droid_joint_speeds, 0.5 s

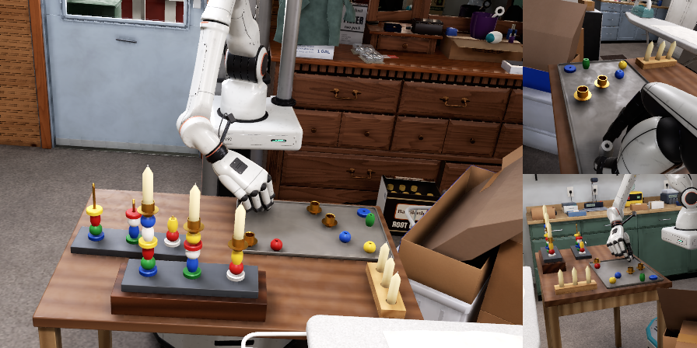R joints 23 31 124 44 62 -126, 455 23 30, -31 33 -89, 71 70 1, 9, tips 21 44 177, 22 87 179, 9 62 105, -14 57 94, -31 55 85. Torso joints 536. Camera 1935 -219 874, -88 14 -45, 12 99 8

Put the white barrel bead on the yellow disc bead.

[0.02, -0.05, 0.00, -0.04, 0.03, 0.05, 1.00, 0.002, 0.018, -0.007, 0.003, -0.020, -0.008, 0.000, 0.000, -0.012, 0.000, -0.001, -0.009, 0.002, 0.003, -0.009, 0.000]
